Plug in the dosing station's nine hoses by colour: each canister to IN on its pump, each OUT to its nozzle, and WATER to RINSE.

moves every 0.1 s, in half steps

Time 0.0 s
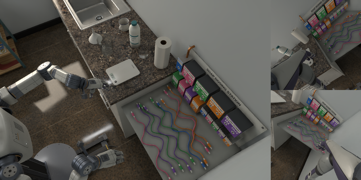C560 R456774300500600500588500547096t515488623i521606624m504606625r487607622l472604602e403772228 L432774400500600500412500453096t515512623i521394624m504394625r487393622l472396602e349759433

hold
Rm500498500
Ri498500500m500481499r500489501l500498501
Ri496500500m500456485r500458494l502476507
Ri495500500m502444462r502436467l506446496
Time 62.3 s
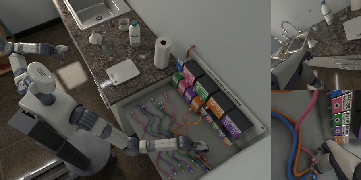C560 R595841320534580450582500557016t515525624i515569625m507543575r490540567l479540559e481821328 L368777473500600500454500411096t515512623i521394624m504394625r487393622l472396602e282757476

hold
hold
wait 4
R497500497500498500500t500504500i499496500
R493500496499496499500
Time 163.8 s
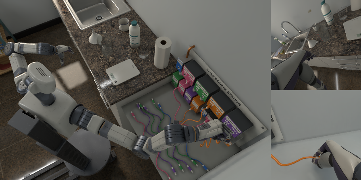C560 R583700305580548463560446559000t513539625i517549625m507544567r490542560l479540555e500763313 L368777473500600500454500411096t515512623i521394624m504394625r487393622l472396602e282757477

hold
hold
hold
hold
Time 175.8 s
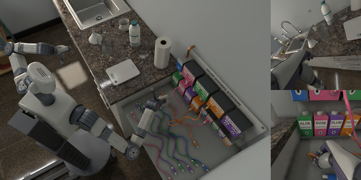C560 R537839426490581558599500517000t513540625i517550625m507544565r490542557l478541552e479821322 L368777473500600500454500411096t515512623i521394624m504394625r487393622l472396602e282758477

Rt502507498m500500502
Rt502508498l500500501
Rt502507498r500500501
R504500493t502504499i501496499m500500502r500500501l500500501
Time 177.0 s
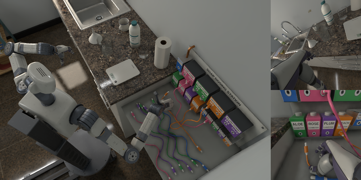C560 R542838418490581558599500517032t515514624i515579626m507544574r490540565l479539559e479818316 L368777473500600500454500411096t515512623i521394624m504394625r487393622l472396602e282758477

R498474496
R494464497
R494456497e512482495
R494454497e514480494
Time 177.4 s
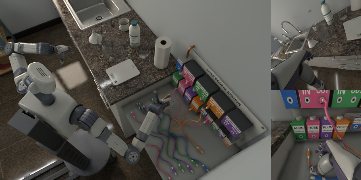C560 R541831417490581558599500516032t515514624i515579626m507543574r490540566l478539559e480816316 L368777473500600500454500411096t515512623i521394624m504394625r487393622l472396602e282757477

R494454497e514480494
R494466497
R499480499
hold
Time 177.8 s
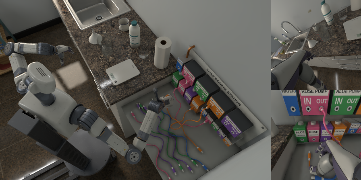C560 R540824416490581558599500516032t515514624i515579626m507543574r490540566l478539559e482813315 L368777473500600500454500411096t515512623i521394624m504394625r487393622l472396602e282757477

R500500500
hold
hold
R482486490499496499500t500511500i500489500
R463468475496490496500t500505500i500496500
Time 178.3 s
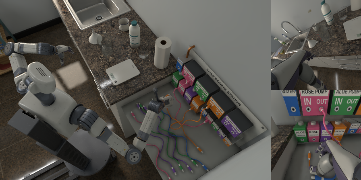C560 R540824416490581558599500517032t515514624i515579626m507543574r490540566l478539559e482813314 L368777473500600500454500411096t515512623i521394624m504394625r487393622l472396602e282757477

R442450454491482495500t500504500i500496500
R431440436485474492500t500503500i500496500
R436442416479468487500
R450450399473466482500
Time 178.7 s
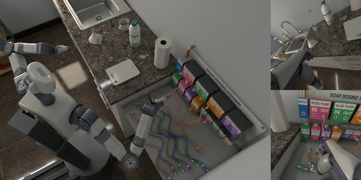C560 R526813403487587548594496533020t515522624i515570626m507543574r490540566l478539559e478810304 L368777473500600500454500411096t515512623i521394624m504394625r487393622l472396602e282757477

R475462387468466476500t500501500
R497474380465468474500t500504500i500494499
R523486378462470471500t500503500i500499500
R542494382463474470500i500496499
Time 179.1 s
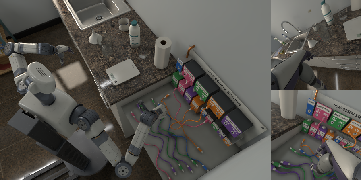C560 R525807379495597524584491554015t515525624i515566625m507543574r490540566l478539559e470808295 L368777473500600500454500411096t515512623i521394624m504394625r487393622l472396602e282757477

R559502389463476470500i500502500
R568508397463480470500i500502500
R579510402464482468500e486478474
R587514409466486469500
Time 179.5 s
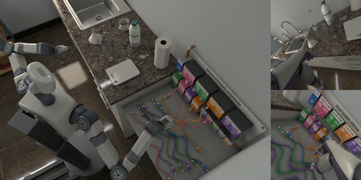C560 R538808356515599499572490568015t515525624i515568625m507543574r490540566l478539559e466805290 L368777473500600500454500411096t515512623i521394624m504394625r487393622l472396602e282757477

R592518416467488471500
R595520424467490471500
R601524432467494474500
R607530440469498475500
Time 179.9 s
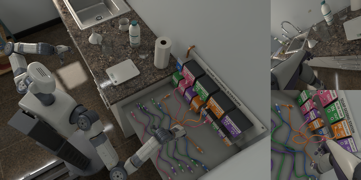C560 R558812339533592479566494575015t515525624i515568625m507543574r490540566l478539559e467802288 L368777473500600500454500411096t515512623i521394624m504394625r487393622l472396602e282757477

R612538450470502476500
R614546462473506479500e541476518
R610556483478512483500e553472528
R600566496484518488500
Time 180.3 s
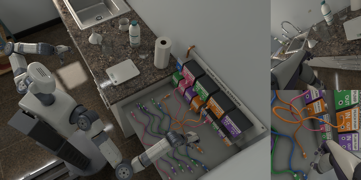C560 R581820330543581460568499573015t515525624i515568625m507543574r490540566l478539559e475797291 L368777473500600500454500411096t515512623i521394624m504394625r487393622l472396602e282757477

R568570505491514492500
R533568505496508496500
R509544505
R501518501
